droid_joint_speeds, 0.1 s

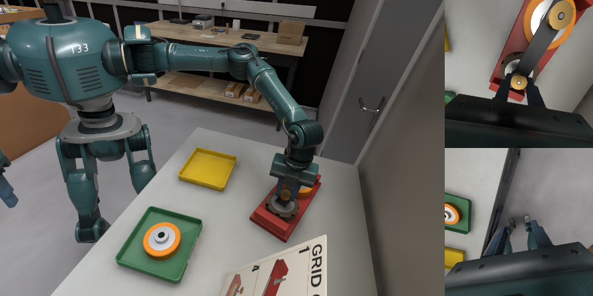R joints 115 26 -112 98 -69 78 -114, 453 -88 206, 0 -1 -100, 0 -100 1, 51. L joints 102 66 -123 61 -75 74 134, 474 566 90, -1 0 -100, 61 80 0, 30. Torso joints 433. Base. Camera 837 263 583, -76 22 -61, 25 97 4

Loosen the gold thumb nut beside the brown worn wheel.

[0.00, 0.00, 0.00, 0.00, 0.00, 0.00, 0.00, 0.54, 0.00, 0.00, 0.00, 0.00, 0.00, 0.00, 0.01, 0.59, 0.000, 0.000, 0.000, 0.00]
